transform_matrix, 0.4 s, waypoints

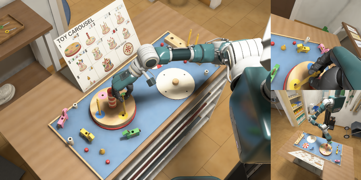R 427 -278 198, 0 7 -100, 96 27 2, 2, tips 15 36 124, 24 53 126, 7 53 125, -10 42 60, -22 40 55. Base. Camera 392 365 1193, -1 -56 -83, -100 2 1
matrix: -0.272 0.962 0.005 0.427 0.960 0.271 0.074 -0.278 0.070 0.025 -0.997 0.198; gripper: 0.002; thumb: 0.015 0.036 0.124; index: 0.024 0.053 0.126; middle: 0.007 0.053 0.125; ring: -0.010 0.042 0.060; little: -0.022 0.040 0.055
base: 0.000 0.000 0.000

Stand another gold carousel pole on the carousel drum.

matrix: -0.275 0.961 0.045 0.430 0.958 0.269 0.104 -0.280 0.088 0.072 -0.994 0.192; gripper: 0.000; thumb: 0.016 0.041 0.122; index: 0.024 0.050 0.125; middle: 0.006 0.050 0.124; little: -0.021 0.040 0.055
